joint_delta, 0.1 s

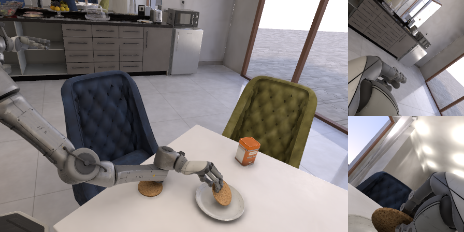R joints 5 43 8 48 -52 -64 112, 390 -919 809, -8 -76 -64, -7 -64 77, 2, tips 17 42 133, 24 60 135, 7 60 134, -11 58 131. L joints 30 21 -39 140 -16 -85 132, 579 59 1143, 64 -75 -16, -74 -66 10, 104, tips 9 10 133, 25 -112 135, 6 -113 135, -11 -113 131. Torso joints 721. Camera -301 -941 1454, 83 27 -48, 36 -93 10

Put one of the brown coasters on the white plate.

R506502492464492517529499t496511496i499490496m500498499r500498499
